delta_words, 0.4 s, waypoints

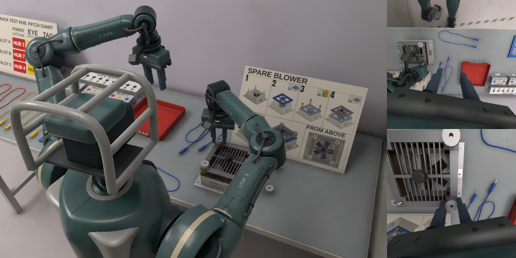R 29 860 910, -1 100 0, -97 -1 22, 26. L -159 614 918, 1 100 0, -78 1 62, 42. Base. Camera 968, -5 66 75, 100 7 0

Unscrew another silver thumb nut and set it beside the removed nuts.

R right 1 up 1 away 1 cw 37 open 15 L right 0 B500500500
